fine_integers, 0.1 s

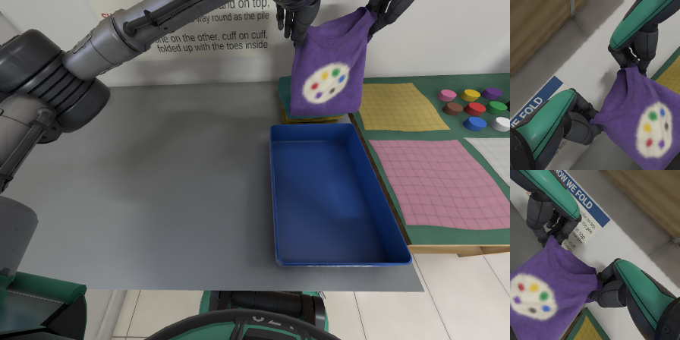R 651 -150 243, 41 14 -90, 75 52 42, 0, tips 15 41 125, 23 54 127, 3 46 125, -13 47 122, -28 49 110. L 622 -13 241, 43 1 -90, -89 17 -42, 0, tips 16 -35 124, 21 -50 126, 2 -48 126, -13 -47 122, -28 -49 109. Base. Head 9 43. Camera 186 12 392, 53 11 -84, 15 -99 -4
65127,-14983,24255,13291,24669,4706,0,1506,4143,12505,2258,5358,12665,260,4596,12491,-1272,4729,12201,-2782,4936,10966,62154,-1312,24122,-17883,21105,-3888,0,1553,-3477,12381,2129,-5046,12571,207,-4808,12598,-1260,-4675,12162,-2775,-4884,10904,0,0,0,1514,7511

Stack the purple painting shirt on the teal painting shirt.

66454,-14716,21017,13290,24734,4677,0,1864,7283,10964,1912,3283,11752,503,3911,12050,-1273,4727,12203,-2772,4974,10964,63549,-1072,21033,-17912,21124,-3842,7,1919,-6617,10954,1870,-2922,11534,489,-3825,12013,-1261,-4663,12166,-2777,-4955,10902,6,-9,1,1490,7503
